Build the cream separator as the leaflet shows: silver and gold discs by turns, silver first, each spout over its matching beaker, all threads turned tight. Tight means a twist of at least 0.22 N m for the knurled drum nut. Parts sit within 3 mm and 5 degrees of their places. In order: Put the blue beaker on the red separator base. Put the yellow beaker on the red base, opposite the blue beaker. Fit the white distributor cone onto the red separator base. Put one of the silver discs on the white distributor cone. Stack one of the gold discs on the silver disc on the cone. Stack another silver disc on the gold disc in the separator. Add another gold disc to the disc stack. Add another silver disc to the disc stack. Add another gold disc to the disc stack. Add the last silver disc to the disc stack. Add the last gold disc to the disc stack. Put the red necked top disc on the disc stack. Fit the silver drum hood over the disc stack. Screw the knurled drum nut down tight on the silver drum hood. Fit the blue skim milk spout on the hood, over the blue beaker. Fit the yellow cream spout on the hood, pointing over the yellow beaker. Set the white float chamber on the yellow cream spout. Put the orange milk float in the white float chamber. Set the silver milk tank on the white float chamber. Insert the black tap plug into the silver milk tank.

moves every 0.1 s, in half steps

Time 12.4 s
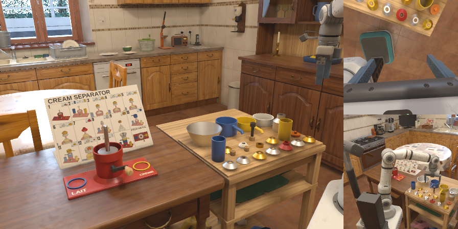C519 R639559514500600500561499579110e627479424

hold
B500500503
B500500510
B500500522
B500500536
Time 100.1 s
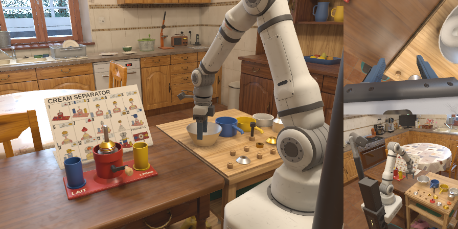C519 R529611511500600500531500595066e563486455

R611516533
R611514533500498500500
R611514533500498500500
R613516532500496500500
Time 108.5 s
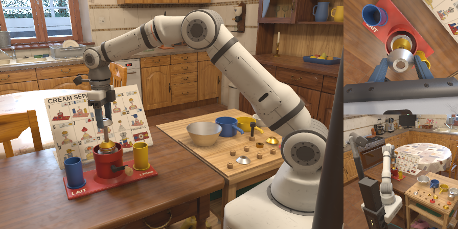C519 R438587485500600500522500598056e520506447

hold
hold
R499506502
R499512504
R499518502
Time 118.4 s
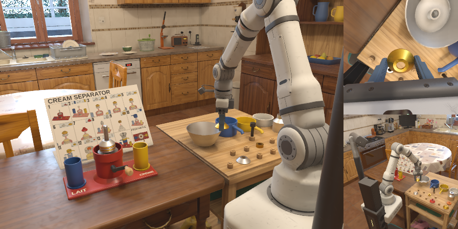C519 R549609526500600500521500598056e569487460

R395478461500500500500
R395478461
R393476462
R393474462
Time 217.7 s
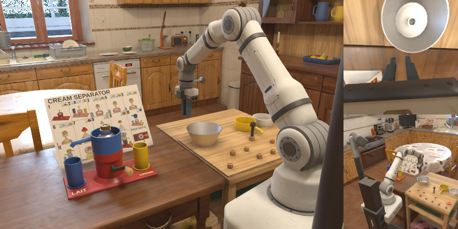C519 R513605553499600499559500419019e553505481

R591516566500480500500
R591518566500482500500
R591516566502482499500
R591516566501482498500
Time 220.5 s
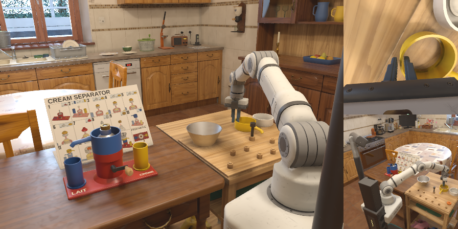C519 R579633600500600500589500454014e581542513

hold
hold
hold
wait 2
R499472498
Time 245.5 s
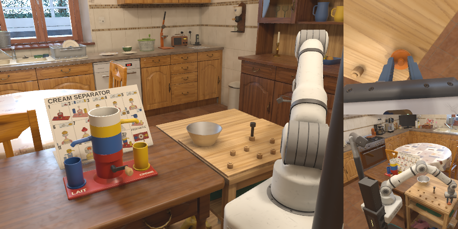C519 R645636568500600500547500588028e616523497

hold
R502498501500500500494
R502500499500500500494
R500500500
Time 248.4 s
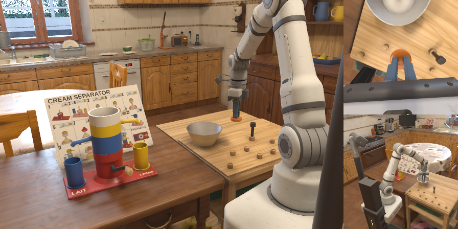C519 R562601535500600500547500588012e577487462

R395466459
R397466459
R397466459
R395466459
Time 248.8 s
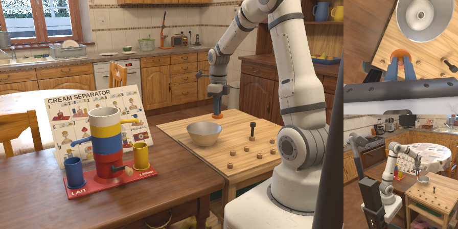C519 R541594527500600500547500588012e571484455

R395466459
R395466459
R395464459
R396466457
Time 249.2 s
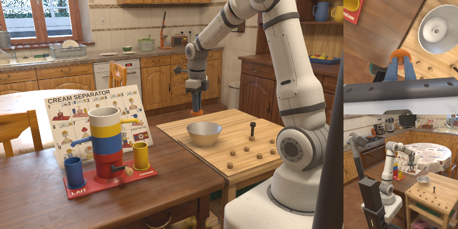C519 R519587518500600500547500588012e565484450

R396466457
R395466459
R395466459
R395466459
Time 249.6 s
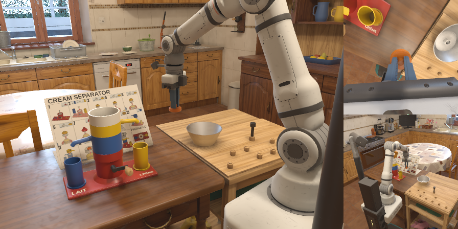C519 R500581511500600500547500588012e558485447

R395466459
R395466459
R395466459
R395466459
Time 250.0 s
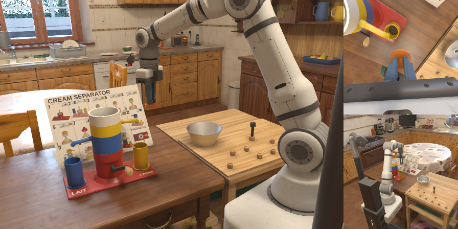C519 R478574502500600500547500588012e548488447

R397466459
R397466459
R394468457
R394472457
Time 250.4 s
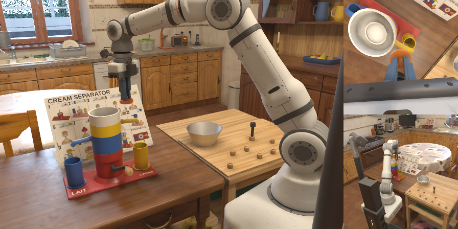C519 R454566493500600500547500588012e536494447

R399486460
R409502465
R437522476
R468532488
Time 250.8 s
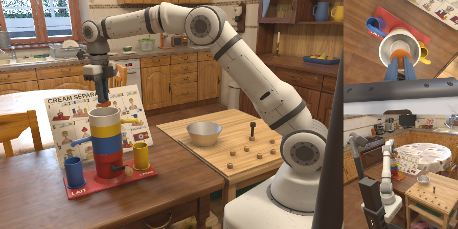C519 R438567487500600500547500588012e523503447

R491522496
R499508498
hold
hold
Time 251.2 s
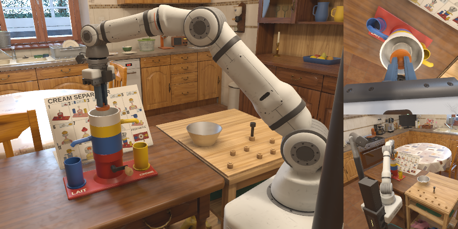C519 R437570486499600500547501588012e522504447

R504504501
R506514498
R504528499
R502536499
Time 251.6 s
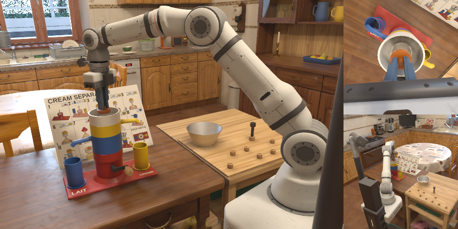C519 R438573486499600500547501588012e522504447

R500534500
R500526500
R500518500
R500514500
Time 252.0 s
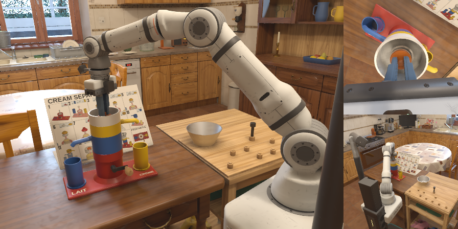C519 R437579486499600500547501588012e522504447

R500512500
R500508500
R500504500
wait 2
R499502498
R499502496
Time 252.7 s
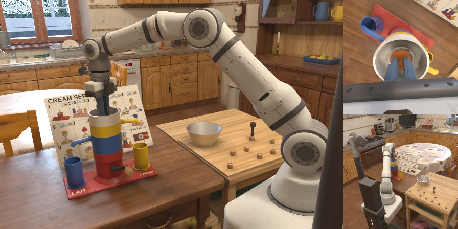C519 R437580486499600500547500588012e521505447

R498502494
R498500494
R499500496
R499500498500500500500
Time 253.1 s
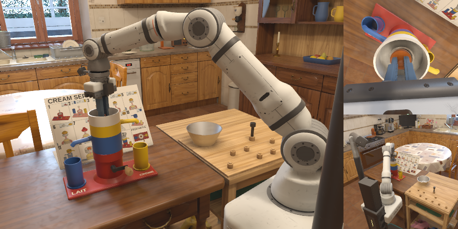C519 R437580485499600500547500588012e521505447

hold
R501500502
hold
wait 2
R500500500500500500510
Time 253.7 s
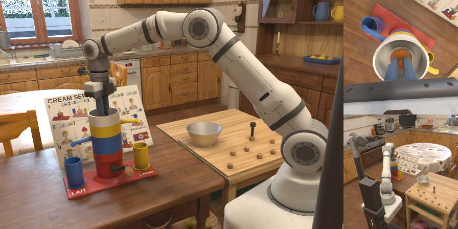C519 R437580485499600500547500588012e521505447

hold
hold
hold
R502496499
R502474501
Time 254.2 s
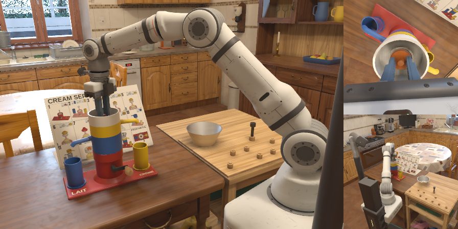C519 R437580485499600500547500588022e521505447

R508450506
R534444524
R563458545
R583486560
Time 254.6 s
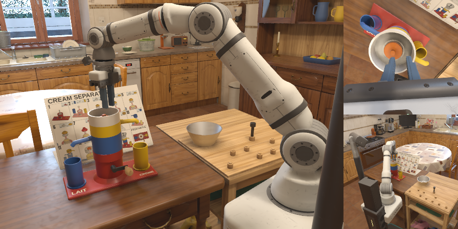C519 R444571490499600500547500588022e527501448

R588510562500500500519
R586530563
R586536561
R584542561
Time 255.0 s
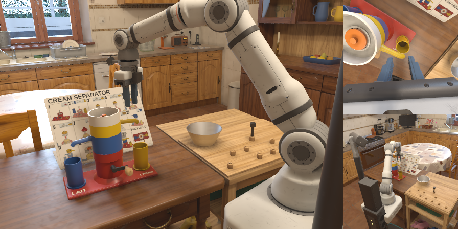C519 R459574501499600500547501588032e537495451

R583542560
R583544560
R584544561
R584544561
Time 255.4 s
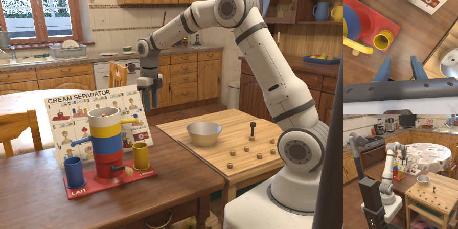C519 R477583514499600500547501588041e544493456

R584544561
R583544560
R583546560
R581544560
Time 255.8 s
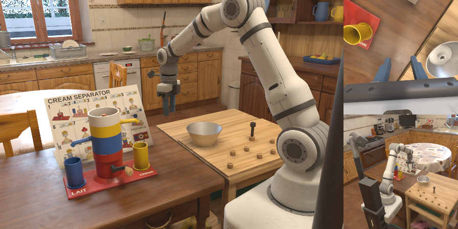C519 R494593526499600500547500588041e549494462

R581544560501498498500
R583544560
R584544561
R584544561
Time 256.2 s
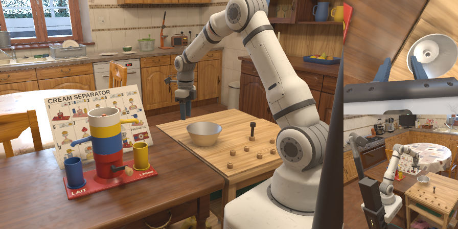C519 R514603540500600500546500589041e554497470

R581544560
R576542555
R569538551
R549536534
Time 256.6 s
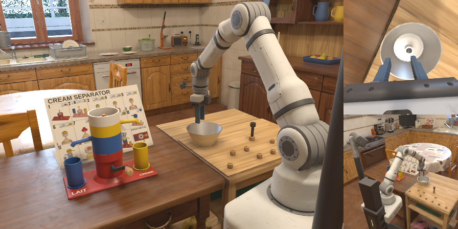C519 R528611551500600500546500589041e559502480

R528534519
R510520507
R503508503
hold
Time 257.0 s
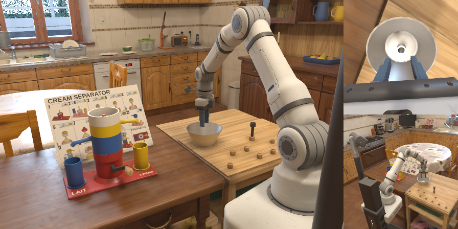C519 R533617555500600500546500589041e560504483

hold
R499518502
R499540504498502501500
R499554504
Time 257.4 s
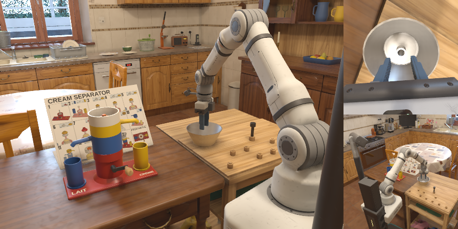C519 R533622555500600500547500588041e559506485

R501556502
R500554500
R499552498
R500542500
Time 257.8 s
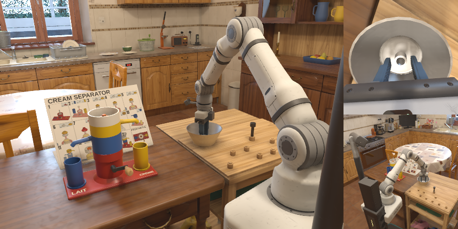C519 R533633555500600499547500588041e557512490

R500528500
R502514499
hold
hold
R500498500500500500460
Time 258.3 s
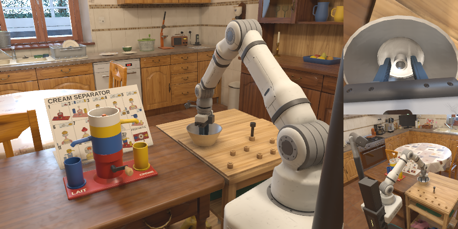C519 R533636555500600500547500588041e557513491

R500498500500500500460
R500498500500500500460
R500500500500500500460
hold
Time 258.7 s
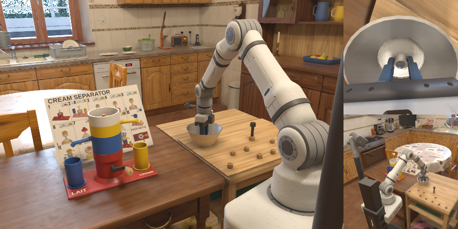C519 R533636555500600499547500588027e557513491

hold
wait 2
R498474499
R492446494
R474420480
